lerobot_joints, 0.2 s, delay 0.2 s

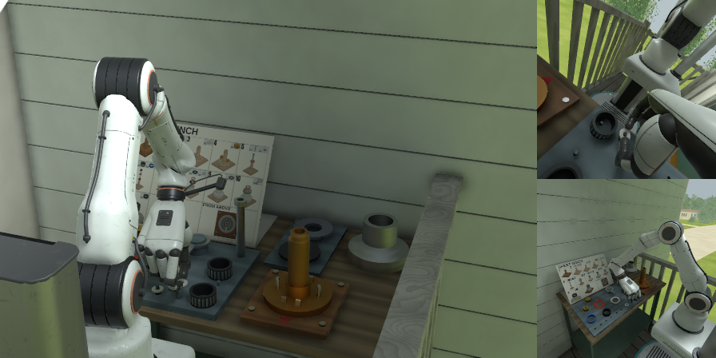R joints -12 29 108 -31 96 157, 440 49 51, 2 -9 -100, -99 -14 -1, 8, tips 24 45 154, 25 86 157, 9 63 92, -15 60 82, -31 59 74. Torso joints 500. Base. Camera -803 -580 952, 86 29 -42, 32 -95 1
{"j1.pos": -12.3, "j2.pos": 28.7, "j3.pos": 107.7, "j4.pos": -30.7, "j5.pos": 96.3, "j6.pos": 157.4, "grip.pos": 6, "thumb_x.pos": 24.3, "thumb_y.pos": 45.3, "thumb_z.pos": 154.3, "index_x.pos": 25.2, "index_y.pos": 86.0, "index_z.pos": 156.8, "middle_x.pos": 9.3, "middle_y.pos": 63.3, "middle_z.pos": 91.5, "ring_x.pos": -14.5, "ring_y.pos": 59.8, "ring_z.pos": 81.9, "little_x.pos": -30.9, "little_y.pos": 58.8, "little_z.pos": 74.2, "t1.pos": 499.8, "forward.pos": 0.0, "left.pos": 0.0, "turn_left.pos": 0.0}

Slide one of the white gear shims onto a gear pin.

{"j1.pos": -2.2, "j2.pos": 31.0, "j3.pos": 99.8, "j4.pos": -35.6, "j5.pos": 104.5, "j6.pos": 152.2, "grip.pos": 0, "thumb_x.pos": 25.1, "thumb_y.pos": 48.5, "thumb_z.pos": 153.3, "index_x.pos": 26.0, "index_y.pos": 81.6, "index_z.pos": 154.7, "middle_x.pos": 9.3, "middle_y.pos": 62.5, "middle_z.pos": 92.1, "ring_x.pos": -14.8, "ring_y.pos": 60.1, "ring_z.pos": 81.8, "little_x.pos": -30.4, "little_y.pos": 58.8, "little_z.pos": 74.0, "t1.pos": 499.7, "forward.pos": -0.1, "left.pos": 0.0, "turn_left.pos": 0.0}
